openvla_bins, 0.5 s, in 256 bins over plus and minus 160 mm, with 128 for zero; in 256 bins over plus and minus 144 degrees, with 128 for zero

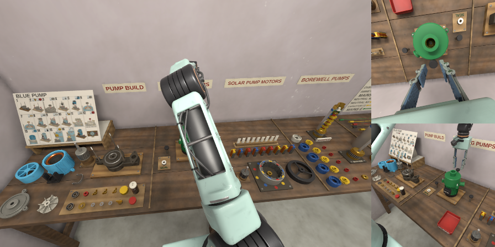R 17 -38 871, 0 75 66, -97 15 -17, 41. Base. Camera 780, 0 -75 -66

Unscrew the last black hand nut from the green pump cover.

129 135 135 128 133 133 75 128 128 128
